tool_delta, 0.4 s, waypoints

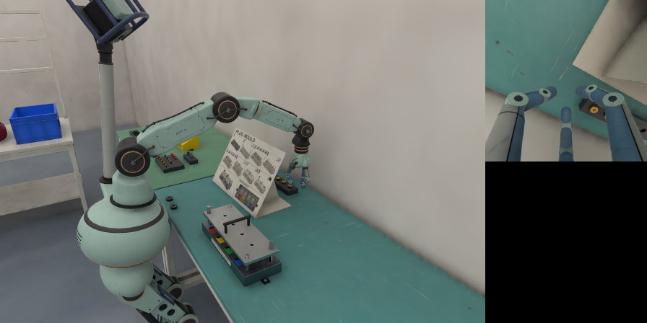R 237 662 1299, -1 100 -1, -48 0 88, 36, tips 0 -25 147, 22 13 147, -23 13 147. Base. Camera 765, -1 39 92, 100 2 0

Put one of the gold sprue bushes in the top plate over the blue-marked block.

R473603517500499500501i501500500m500500500
